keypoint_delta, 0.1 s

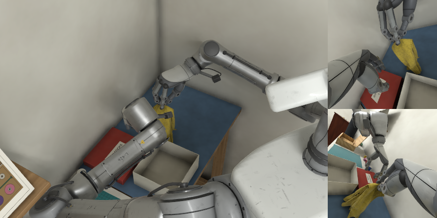R -16 973 936, -38 90 -20, -80 -43 -41, 0, tips 17 41 134, 27 55 136, 2 52 135, -11 49 130. L -96 1015 849, 0 100 0, 33 0 -94, 42, tips 14 -21 134, 25 -79 135, 6 -80 135, -11 -81 131. Base. Camera 1132, -1 73 68, 100 1 0

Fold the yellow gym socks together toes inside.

R505517504504502503497498499t505535483i492477488m503490494r500502501 L500500500499500504502500496t500500500i500500500m500500500r500500500 B500500500
